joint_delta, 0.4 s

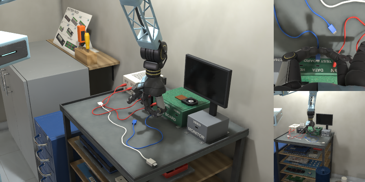R joints -31 68 32 93 -54 36 -63, 467 570 45, -2 2 -100, -91 42 3, 0, tips 0 -15 159, 30 126 156, 0 4 162, -30 108 169. Torso joints 680. Base. Camera 1010 -476 676, -46 79 -41, 86 51 0

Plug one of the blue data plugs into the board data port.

R475519503442523566489501t500508495i500501499m500487491r500500500 B500500500
